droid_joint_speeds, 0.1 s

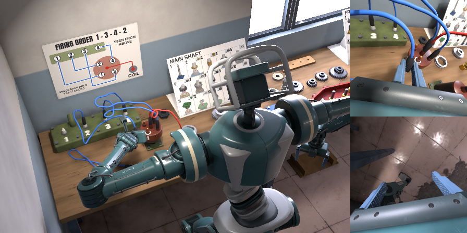R joints 48 101 -115 124 -135 35 -90, 137 -431 695, 0 0 -100, -70 -71 0, 110. L joints 98 96 -120 133 45 -25 42, 421 297 914, 72 -35 -60, -37 -93 9, 16. Torso joints 360. Base. Camera -785 543 2211, 67 -24 -70, -37 -93 -3

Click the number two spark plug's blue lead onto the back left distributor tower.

[0.00, 0.00, 0.00, 0.00, 0.00, 0.00, 0.00, 0.00, 0.05, -0.31, -0.32, -0.17, -1.53, 0.43, 1.20, 0.93, 0.000, 0.000, 0.000, 0.00]
